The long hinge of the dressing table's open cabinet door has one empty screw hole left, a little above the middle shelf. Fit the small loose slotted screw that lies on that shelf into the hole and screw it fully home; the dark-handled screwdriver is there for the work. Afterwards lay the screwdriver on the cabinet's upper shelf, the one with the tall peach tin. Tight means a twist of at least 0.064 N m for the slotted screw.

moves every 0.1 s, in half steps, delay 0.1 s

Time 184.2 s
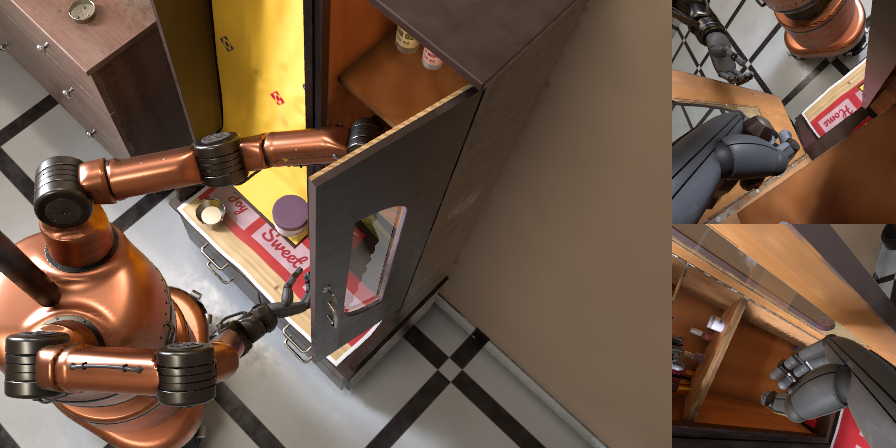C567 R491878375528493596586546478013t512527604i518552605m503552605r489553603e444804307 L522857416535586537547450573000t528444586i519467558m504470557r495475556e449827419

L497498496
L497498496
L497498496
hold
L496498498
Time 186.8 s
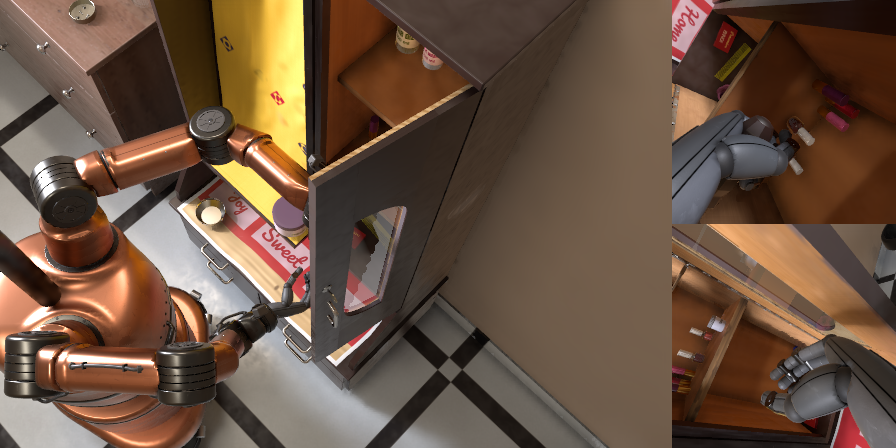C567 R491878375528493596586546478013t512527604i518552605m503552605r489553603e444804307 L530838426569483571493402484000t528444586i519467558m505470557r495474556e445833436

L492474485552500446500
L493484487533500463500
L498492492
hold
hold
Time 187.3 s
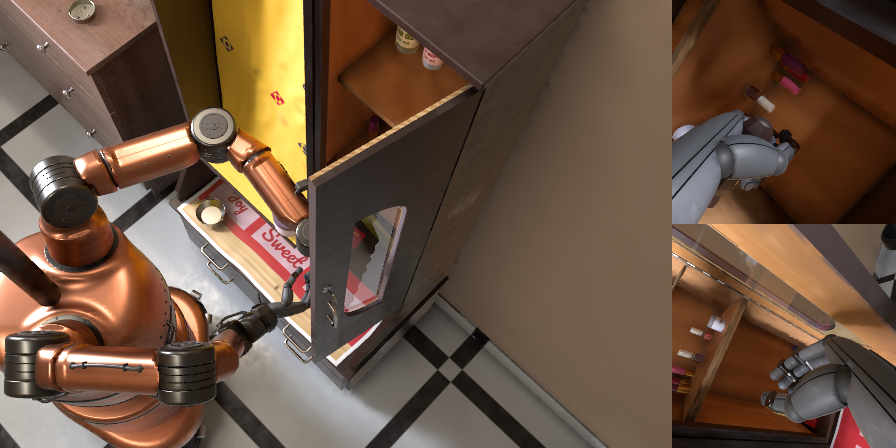C567 R491878375528493596586546478013t512527604i518552605m503552605r489553603e444804307 L528832424554438556461422451000t528444586i519467558m505470557r495474556e444835437

hold
Re498500499 Le502530496
L503498495e501558494
Le499574490
L501498494e497574485
L501500494e495574479
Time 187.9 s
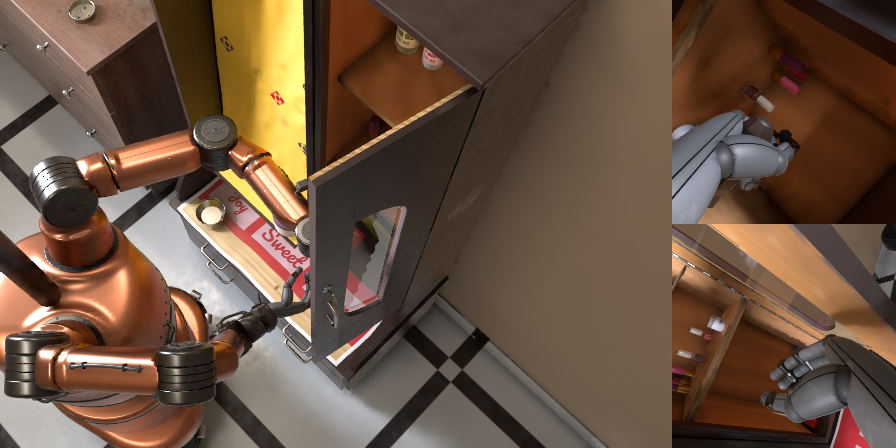C567 R491878376528493596586546478013t512527604i518552605m503552605r489553603e444804307 L528831424554438556461422451000t528444586i519467558m505470557r495474556e444845437

Le495572472
L501500494e494570465
L501500494501500498500e492568460
Le491560457
hold
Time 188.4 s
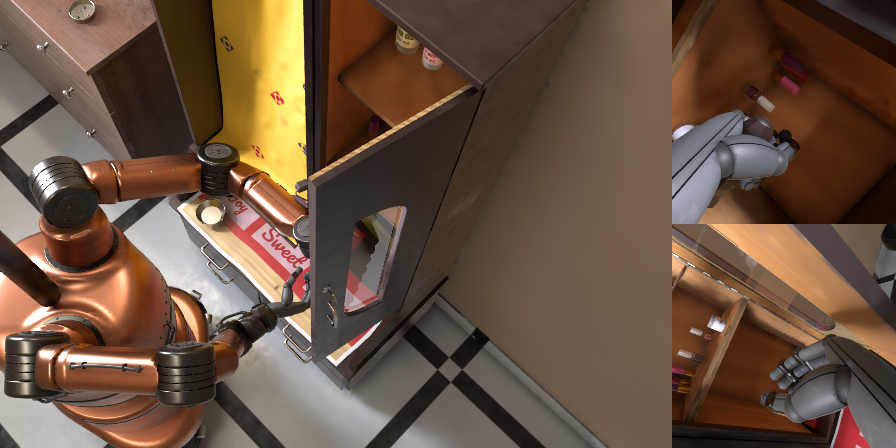C567 R491878375528493596586546478013t512527604i518552605m503552605r489553603e444804307 L528831424554437556461422451000t528444586i519467558m505470557r495474556e442863430

hold
L503502495498500499500
hold
hold
L499496490511500488500
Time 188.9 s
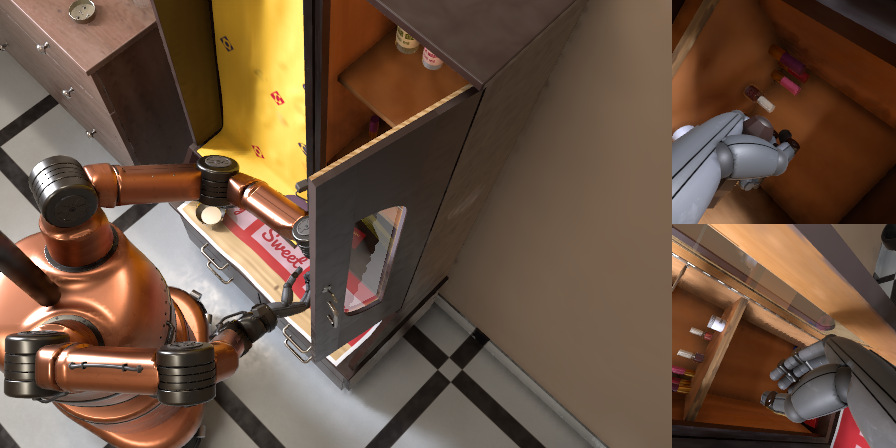C567 R491878375528493596586546478013t512527604i518552605m503552605r489553603e444804307 L528831424554437556461422451000t528444586i519467558m505470557r495474556e441867427

L495492488525500475500e497496519
L492488485540500460500e494496524
L488486480550500450500e495496518
L483488477555502443500
L482490474558502443500
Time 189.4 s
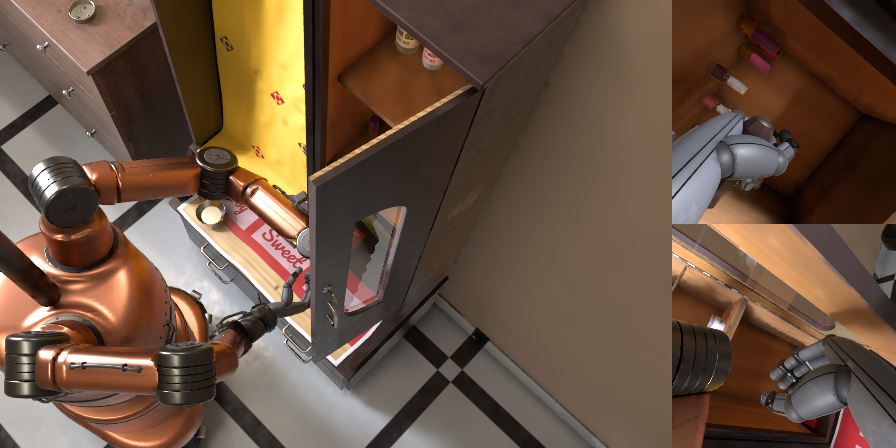C567 R491878375528493596586546478013t512527604i518552605m503552605r489553603e444804307 L525828420530410532442456431000t528443586i519467558m505470557r495474556e440867431

L482492474562502445500
L483490473562502447500
L482490470560500453500
L481490467556498460500
L480494465548492469500e514490465
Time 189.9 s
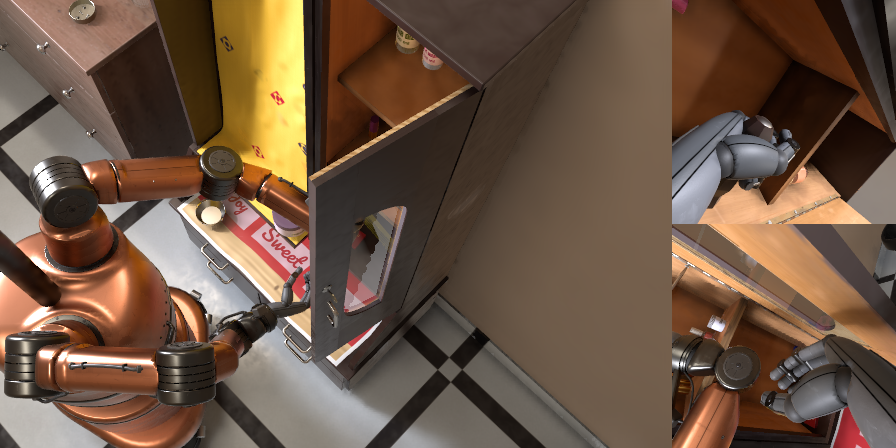C567 R491878375528493596586546478013t512527604i518552605m503552605r489553603e444804307 L518826412485403479437526426000t528443586i519467558m505470557r495474556e443862429

L479494459540484476500
L476498448537474481500
L475496441534468484500
L485498460521478491500
L496500482
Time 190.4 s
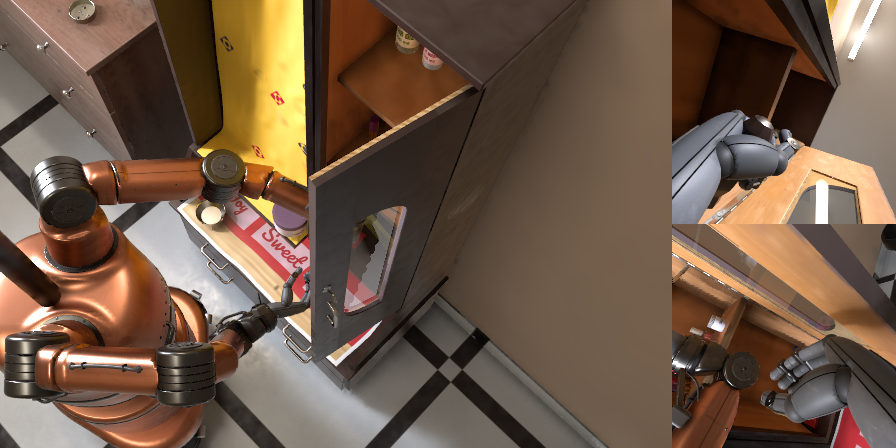C567 R491878375528493596586546478013t512527604i518552605m503552605r489553603e444804307 L512825400478420444460560431000t528443586i519467558m505470557r495474556e445859425

L500500496504500497500
hold
hold
L504498509495508502500
L505500521489514503500
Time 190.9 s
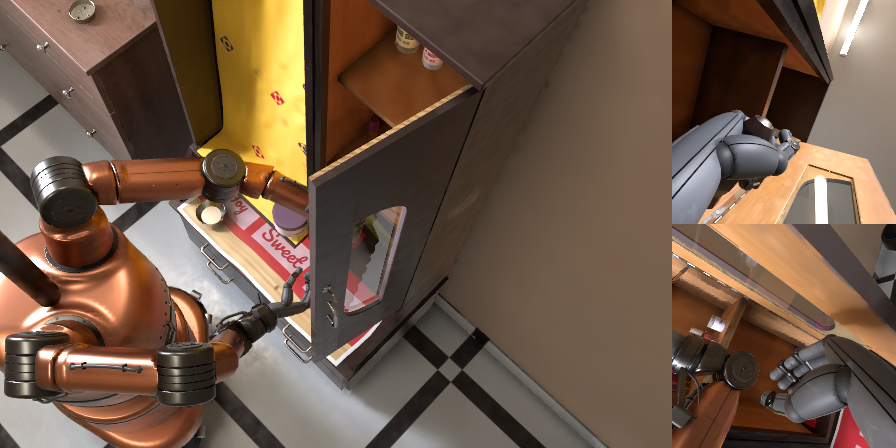C567 R491878375528493596586546478013t512527604i518552605m503552605r489553603e444804307 L512826399478421442461561431000t528443586i519467558m505470557r495474556e445859426

L504500527486516504500
L505500532484516505500
L510500541476520510500m500496498r500500498
L517502548467524519500
L522504544456520526500m499496499r500499497
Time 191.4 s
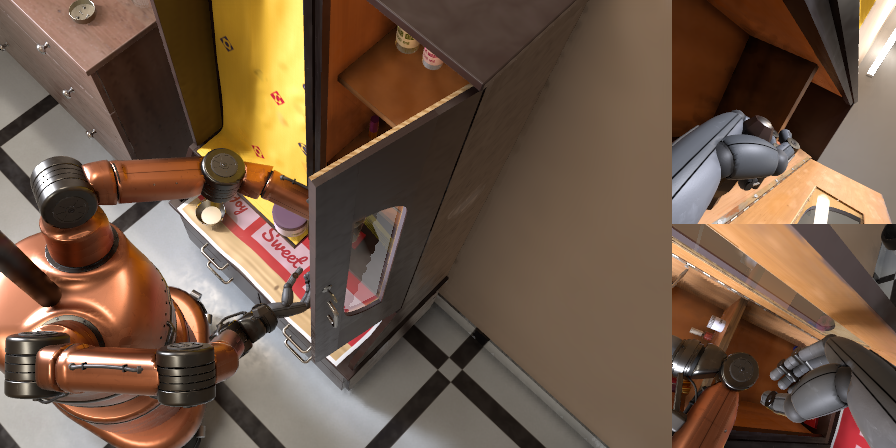C567 R491878375528493596586546478013t512527604i518552605m503552605r489553603e444804307 L514826409476411461446546429000t528443586i519467558m505470557r495474555e444860427

L520506534445510534500m499496498r500499497
L520508527438504544500e478534524
L519506524433500553500m500497496e477538517
L517506523435500558500e485528508
L518506521437500559500e497500505
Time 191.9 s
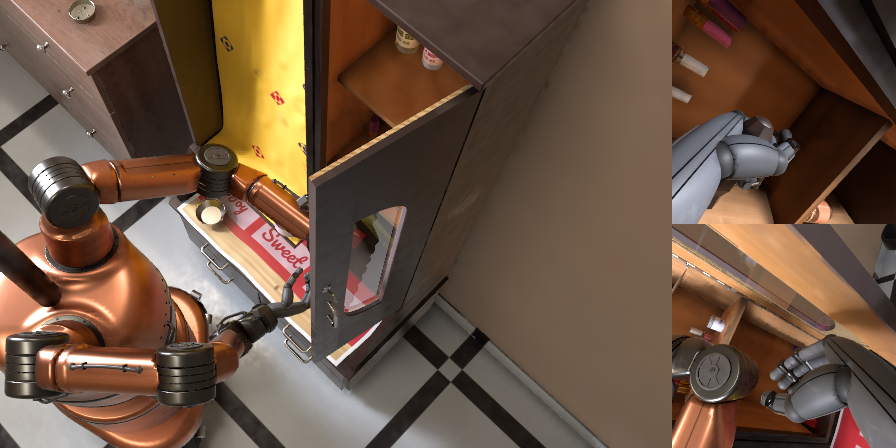C567 R491878375528493596586546478013t512527604i518552605m503552605r489553603e444804307 L521827419513402515436480426000t528443586i519467558m504469558r495474554e440867433

L519510519438500560500e507488495
L518514517437500562500e514486483
L515520515436500561500
L513524514436500561500
L510528510437502562500
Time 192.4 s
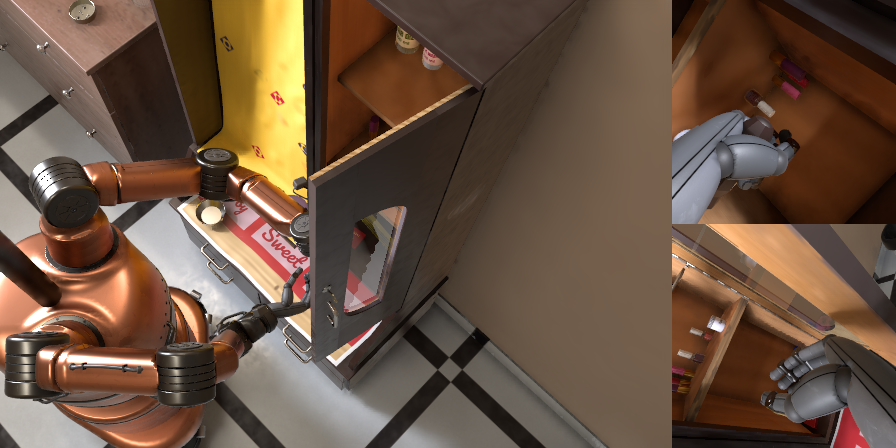C567 R491878375528493596586546478013t512527604i518552605m503552605r489553603e444804307 L527833426558446561467416458000t528443586i519467558m504469557r495474554e441865430

L507530508437502562500
L504532505436500561500
L502532501436500561500e524422472
L497530496438500560500e519404485
L493526496442500557500e510394494
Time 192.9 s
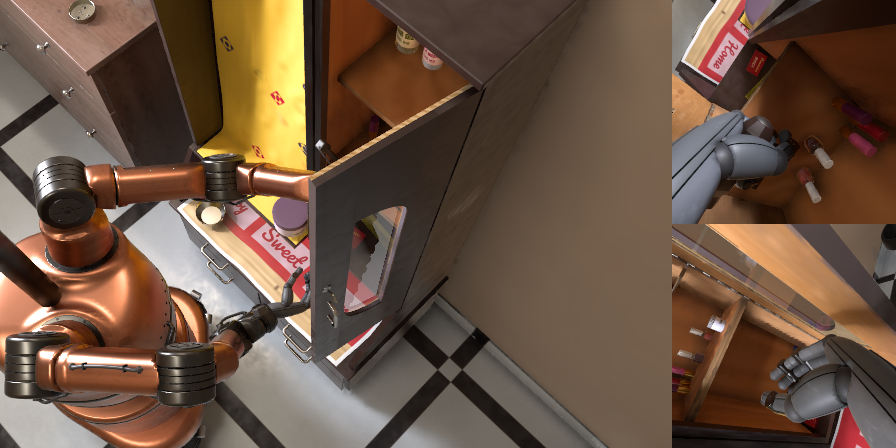C567 R491878375528493596586546478013t512527604i518552605m503552605r489553603e444804307 L529845427566531568526405518000t528443586i519467558m504469557r495474554e449846421

Re500502500 L488526489447496544500e506410492
L481526481452490531500e503440490
L479528475455486524500e498462495
L477526474458484518500e502478501
L478520473459484517500e498484504
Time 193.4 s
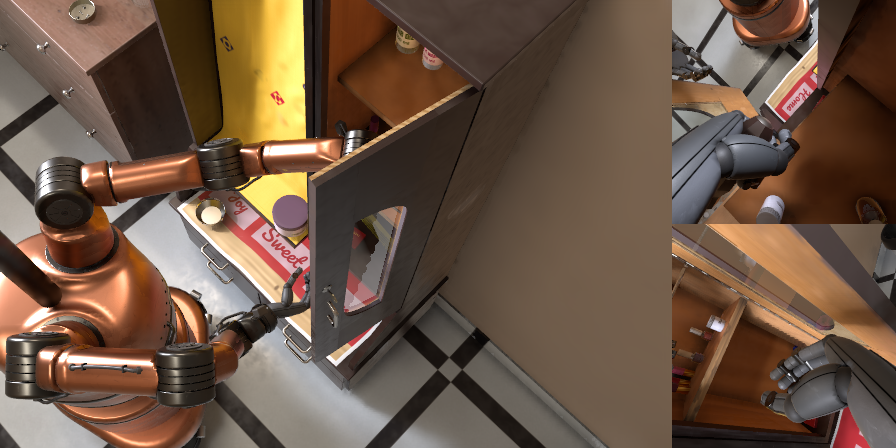C567 R491878375528493596586546478013t512527604i518552605m503552605r489553603e444804307 L525853422547572551547431554000t528443586i519467558m504469557r495474554e450832419

L478524470461484518500e497490505
L485510476474488511500e500490504
L494504490e501494503
L501500498e500492500
L503498499
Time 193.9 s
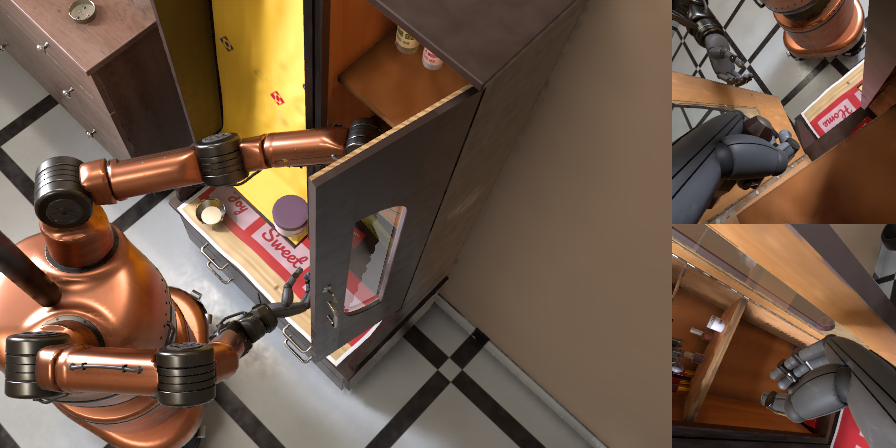C567 R491878375528493596586546478013t512527604i518552605m503552605r489553603e444804307 L521857417535586537547450573000t528443586i519467558m504469557r495474554e449828420

L502498496
L502500496
hold
hold
hold
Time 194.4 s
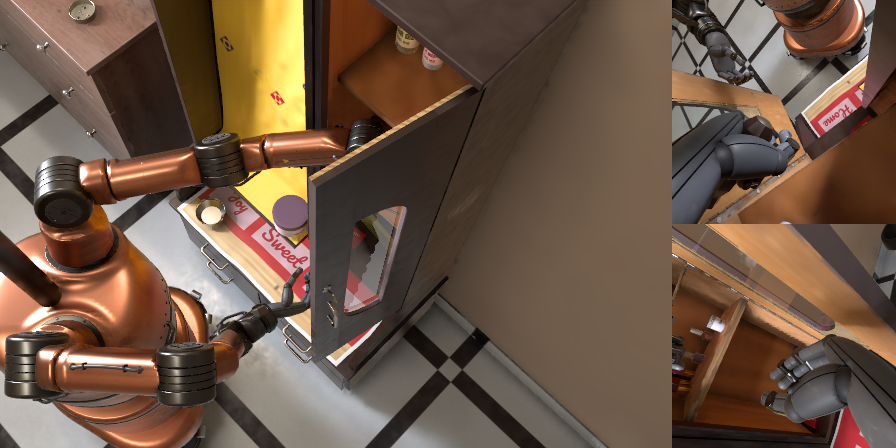C567 R491878375528493596586546478013t512527604i518552605m503552605r489553603e444804307 L522857416535586537547450572000t528443586i519467558m504469557r495474554e449827419

L498498499
hold
L497498496
hold
L497498496e498498508
hold
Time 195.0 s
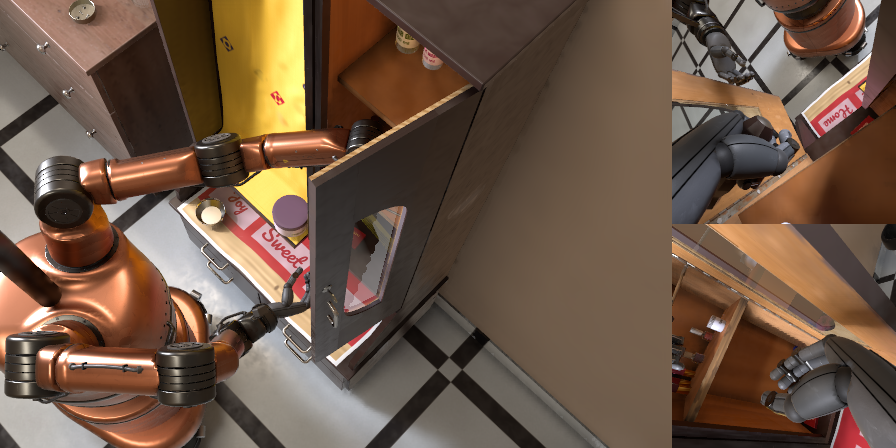C567 R491878375528493596586546478013t512527604i518552605m503552605r489553603e444804307 L522857416535586537547450573000t528443586i519467558m504469558r495474554e449828419

L496496498
hold
L500500500
hold
hold
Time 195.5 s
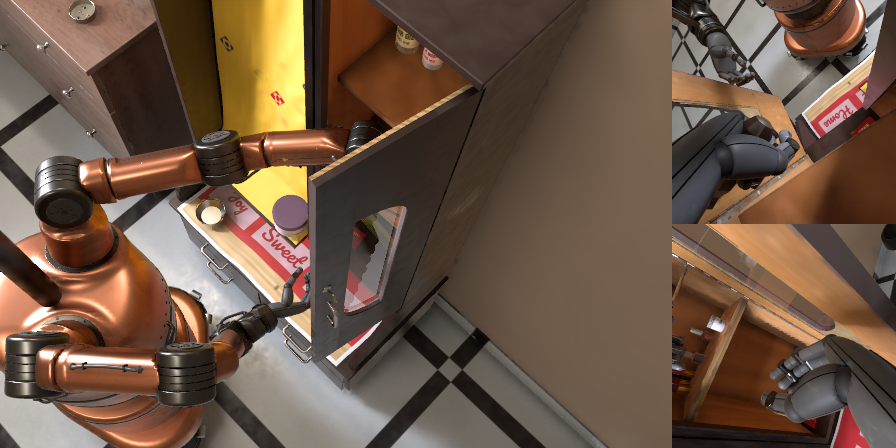C567 R491878375528493596586546478013t512527604i518552605m503552605r489553603e444804307 L521857415535586537547450573000t528443586i519467558m504469558r495474554e449827420

hold
L506496506505504496500
L512494511514508491500
L516486517525512488500
L518478521533514486500
L520472522535514485500
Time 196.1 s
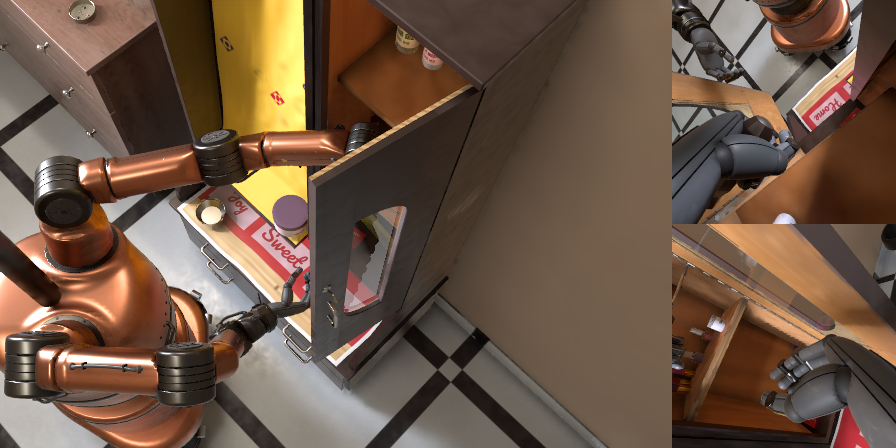C567 R491878375528493596586546478013t512527604i518552605m503552605r489553603e444804307 L524855419543578545548438563000t528443586i519467558m504469558r495474554e449827420

L521470520538514484500
L520468518542514477500
L519468515547510468500
L515468510552506458500
L510468503555502448500
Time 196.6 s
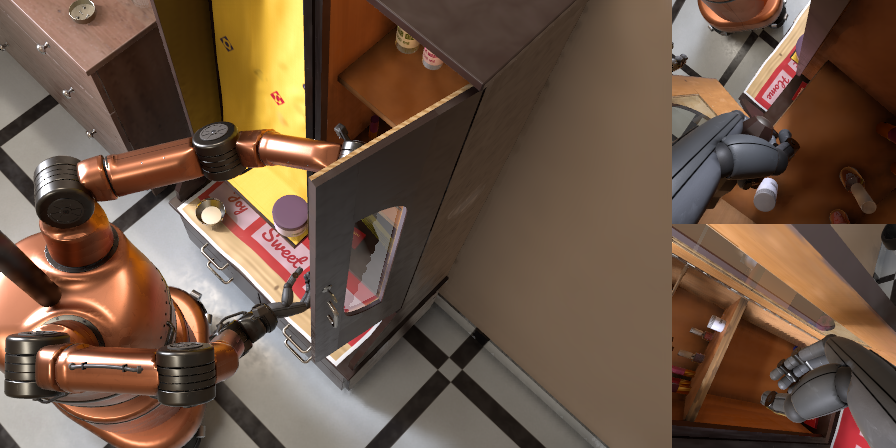C567 R491878375528493596586546478013t512527604i518552605m503552605r489553603e444804307 L530847425562546564536411529000t528443585i519467558m504469558r495474555e447830428

L504468497557500444500
L500468496557500444500e490526531
L498468492557500444500e493520521
L497470489556500442500
L493470487556500442500
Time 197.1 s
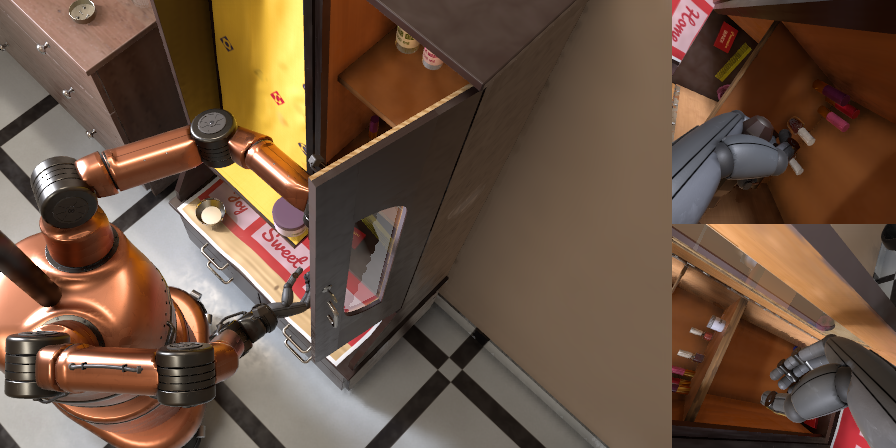C567 R491878375528493596586546478013t512527604i518552605m503552605r489553603e444804307 L530837426568476570488403478000t528443585i519467558m504469558r495473555e444835437

L491474484554500445500
L493482487535500464500
hold
hold
L501496494499502497500
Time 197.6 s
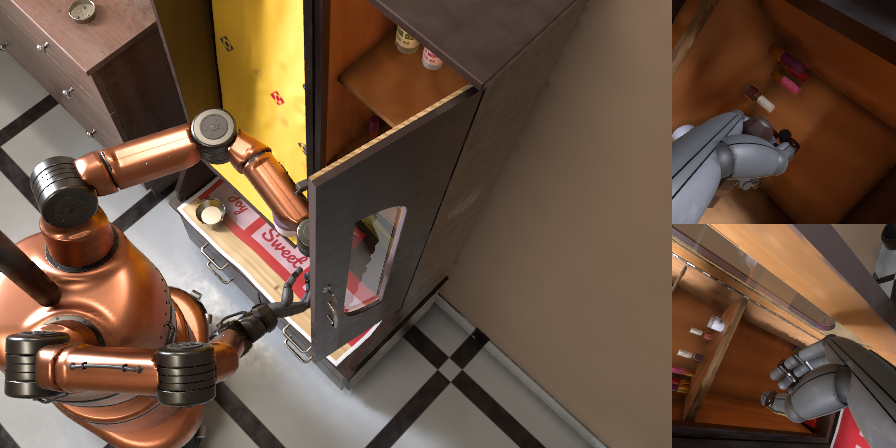C567 R491878375528493596586546478013t512527604i518552605m503552605r489553603e444804307 L529832424554438556461422451000t528443585i519467558m504469558r495473555e444836437

hold
hold
Re500498500 L501498494e502532496
Le501560494
Le499574488
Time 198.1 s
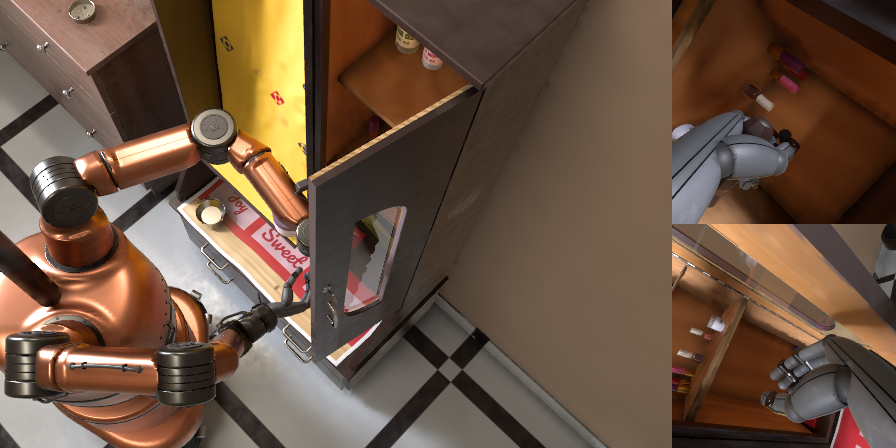C567 R491878375528493596586546478013t512527604i518552605m503552605r489553603e444804307 L529831424555437556461422451000t528443585i519467558m504469558r494473555e444842437

L501500494m500498495e498574483
Lm500498494e496572478
Lm501498493e496570470
Lm501498493e494568465
L500500491e493566458
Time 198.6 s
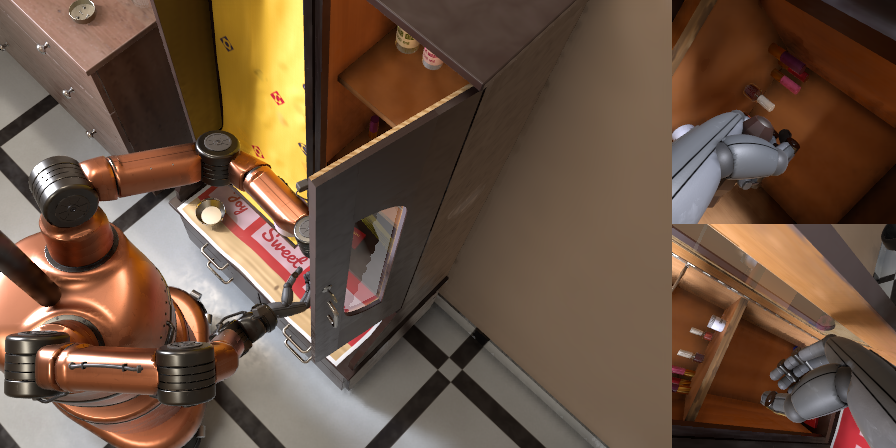C567 R491878376528493596586546478013t512527604i518552605m503552605r489553603e444804307 L529831424554437556461422451000t528443585i519467558m505470557r494473555e443860432

L499500493e495550463
L501500494
hold
hold
L499496490511500488500e501496507
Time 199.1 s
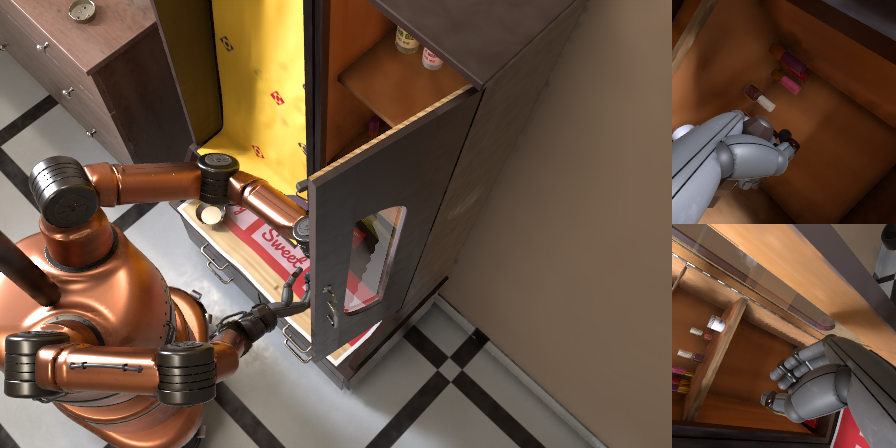C567 R491878376528493596586546478013t512527604i518552605m503552605r489553603e444804307 L528831424554437556460422451000t528443585i519467558m505470557r495473555e442866428

L493490487524500477500e499490520
L491488484539500462500e496494520
L486486479551502448500
L484488475556502442500
L482490474558502443500
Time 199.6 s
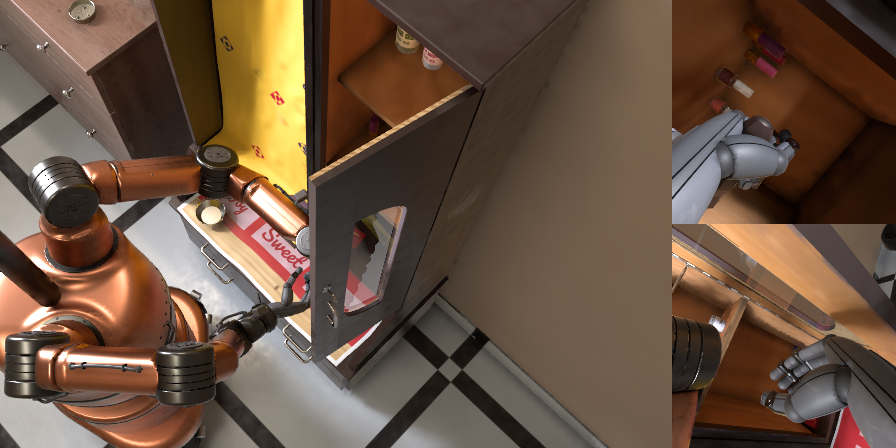C567 R491878375528493596586546478013t512527604i518552605m503552605r489553603e444804307 L526828421534413536444450434000t528443585i519467558m505470557r495473555e441865432

L481492472562502445500
L481490472562502447500
L482490470560502453500
L481492467556498460500
L479494464548492469500
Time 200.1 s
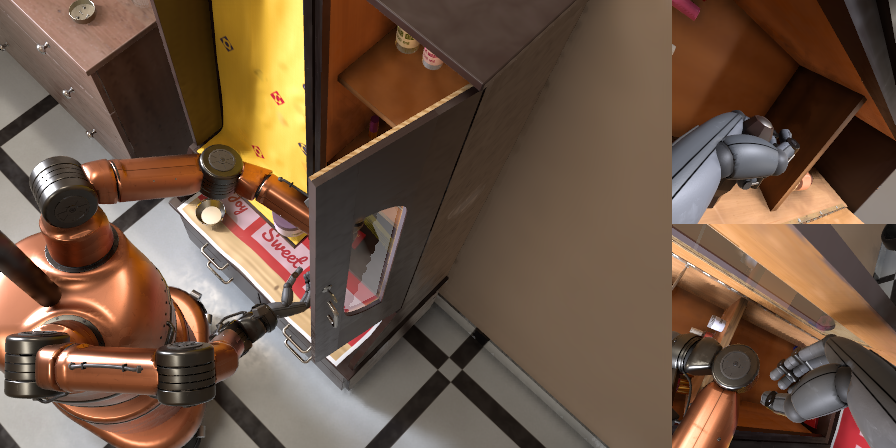C567 R491878375528493596586546478013t512527604i518552605m503552605r489553603e444804307 L519826413488402484436520425000t528443585i519467558m505470556r495474555e443861429

L477496458540484476500
L475496446537474481500e505496487
L475496441535468485500
L485500460521480491500
L495500484509494496500
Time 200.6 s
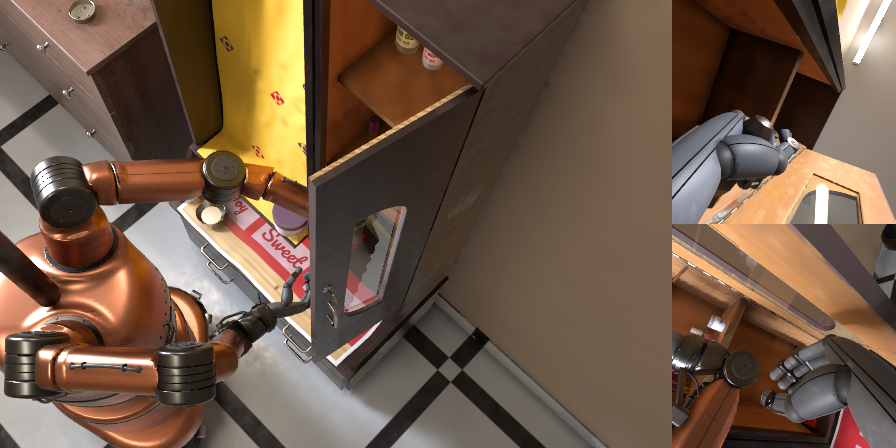C567 R491878375528493596586546478013t512527604i518552605m503552605r489553603e444804307 L512825400478420444460560431000t528443585i519467558m505470556r495474554e446858425

hold
hold
L502502508495508502500
L505502521489514503500
L504502527486516504500
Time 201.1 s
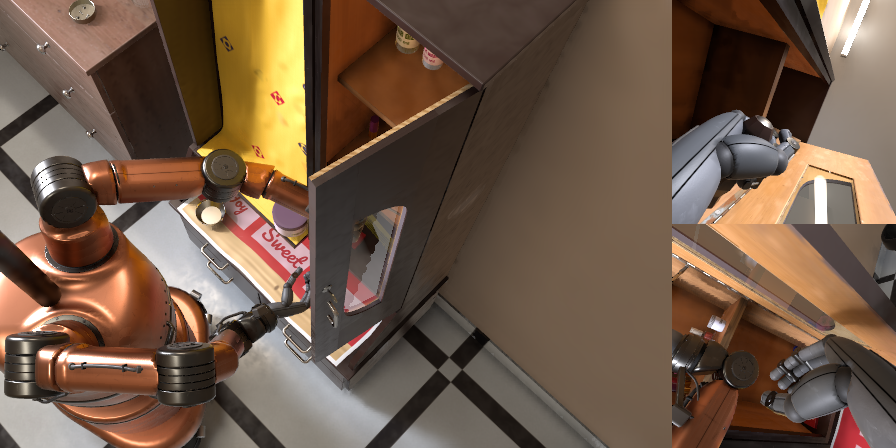C567 R491878375528493596586546478013t512527604i518552605m503552605r489553603e444804307 L512825400477420445459559431000t528443585i519467558m505470556r495474554e445858425

L504500531486516506500
L510500541476520510500
L517500548465524518500
L523504542456518526500
L520506534447510535500
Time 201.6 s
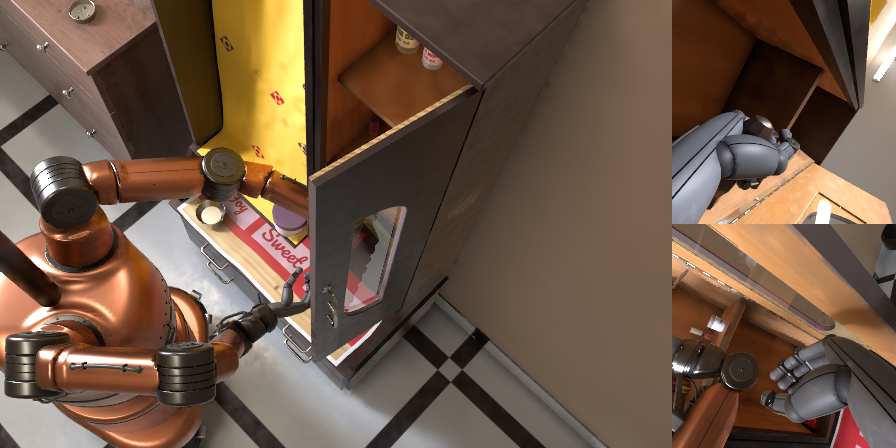C567 R491878375528493596586546478013t512527604i518552605m503552605r489553603e444804307 L515826410477409465443542429000t528443585i519467558m505470556r495474554e444860428

L519508528438504544500
L519508524433502553500e480532521
L518506521435500558500e484530509
L518506521437500559500
L519510519438500560500
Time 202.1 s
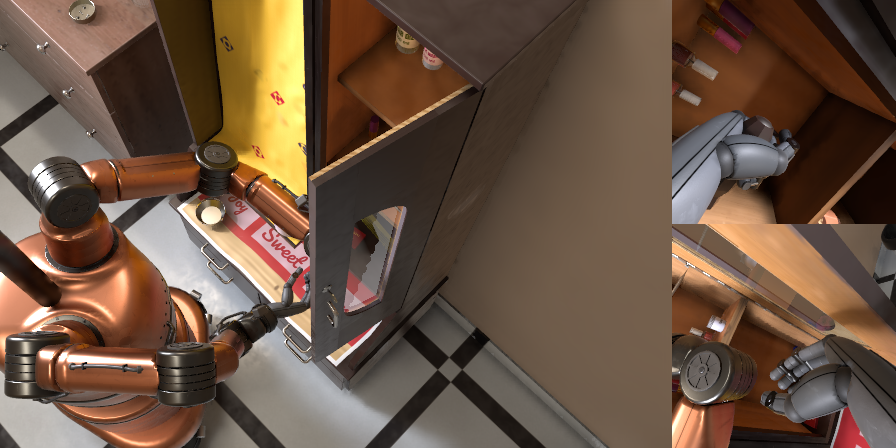C567 R491878375528493596586546478013t512527604i518552605m503552605r489553603e444804307 L523828421524406526439465429000t528443585i519467558m505470556r495474554e439867434

L518516517437500562500
L515520515437500562500
L513524514436500561500
L509528512436500561500
L507530508436500561500
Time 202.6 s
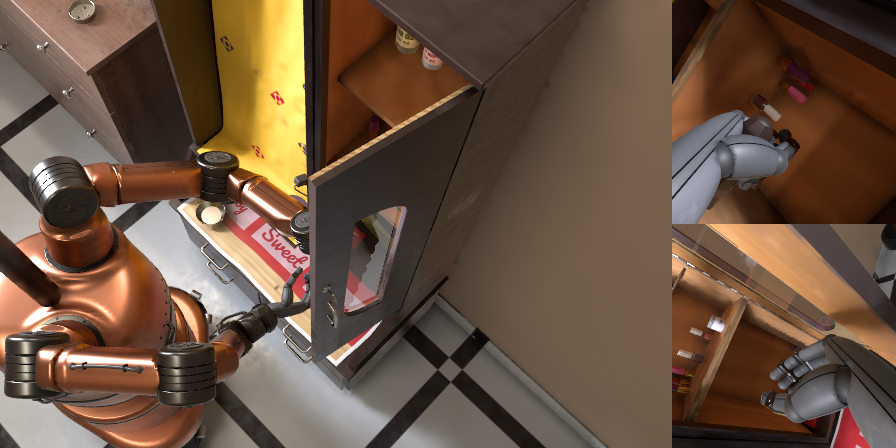C567 R491878375528493596586546478013t512527604i518552605m503552605r489553603e444804307 L528835427564461566477408468000t528443585i519467558m505470556r495474554e444862426

L504530505437502562500
L502532501437502562500e524418481
L497530496438500560500e516400495
L493526496440498556500e513390493
Re500500500 L488526489445496543500e506410489
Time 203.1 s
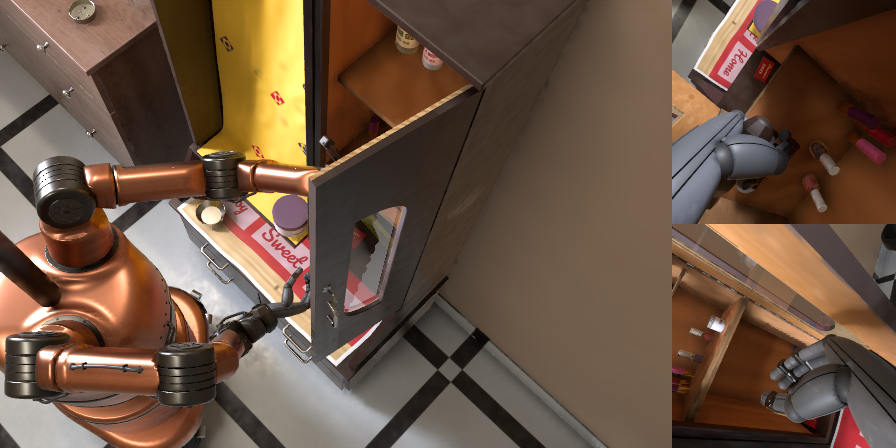C567 R491878375528493596586546478013t512527604i518552605m503552605r489553603e444804307 L530845427566531568527405518000t528443585i519467558m505470556r495474554e449846421

L481528481452490531500e503442490
L479528475455486524500e499462493
L478526473458484518500e499476502
L478522470459484517500e499484506
L478522470461484518500e498488504
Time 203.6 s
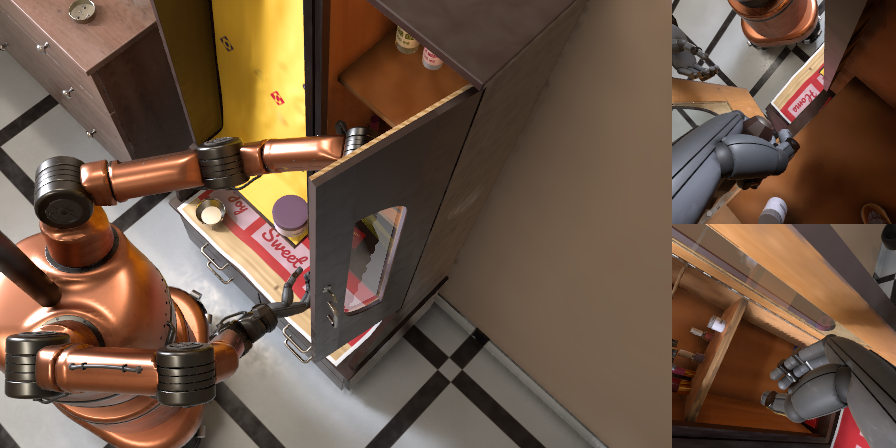C567 R491878375528493596586546478013t512527604i518552605m503552605r489553603e444804307 L524855421543577547547436561000t528443585i519467558m505470556r495474554e449830420

L486512479474490511500e502490501
L496504491491496504500e500490500
L500500496
L502498496
L502500496
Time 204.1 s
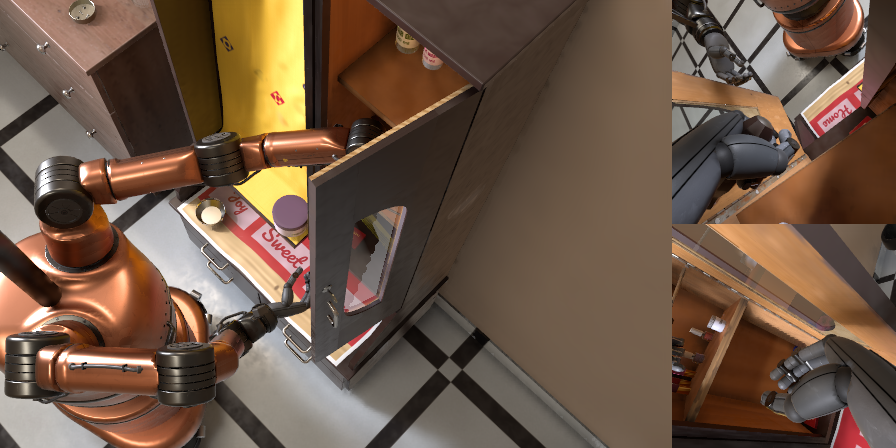C567 R491878375528493596586546478013t512527604i518552605m503552605r489553603e444804307 L522857416535586537547450572000t528443585i519467558m505470556r495474554e449828419

hold
L501498498
hold
hold
hold
